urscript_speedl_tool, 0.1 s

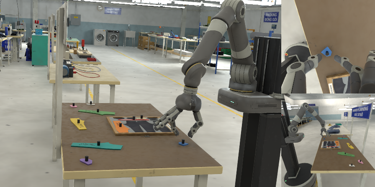R 220 466 1614, -7 100 0, -100 -7 -2, 37, tips 0 -31 176, 30 123 158, 0 29 178, -30 125 157. Base. Camera 524, 1 19 98, 100 -6 0

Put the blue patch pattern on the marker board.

speedl(in_tool([-0.003, 0.000, 0.031, 0.00, -0.01, 0.04]), a=5)
rq_move(195)
set_thumb([0.000, 0.020, 0.000])
set_index([0.000, 0.000, 0.000])
set_middle([0.000, -0.021, 0.000])
set_ring([0.000, 0.000, 0.000])
set_base([0.000, 0.000, 0.00])
